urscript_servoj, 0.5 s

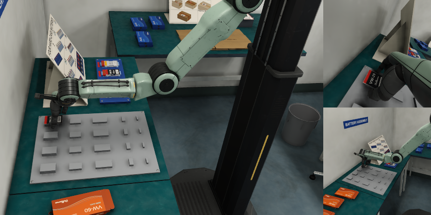R joints -4 33 61 -38 -84 101, 747 -82 24, 25 0 -97, -2 -100 0, 41, tips 20 15 149, 20 97 150, 8 52 89, -13 48 80. Torso joints 672. Base. Camera 628 1054 911, -23 -77 -59, -97 21 9
servoj([-0.0713, 0.5689, 1.0618, -0.6689, -1.4701, 1.7616])
rq_move(165)
set_thumb([0.020, 0.015, 0.149])
set_index([0.020, 0.097, 0.150])
set_middle([0.008, 0.052, 0.089])
set_ring([-0.013, 0.048, 0.080])
set_torso([0.672])
set_base([0.000, 0.000, 0.0000])

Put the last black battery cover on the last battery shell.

servoj([-0.0710, 0.5695, 1.0527, -0.6699, -1.4630, 1.7665])
rq_move(186)
set_thumb([0.020, 0.023, 0.149])
set_index([0.020, 0.089, 0.150])
set_base([0.000, 0.000, 0.0005])
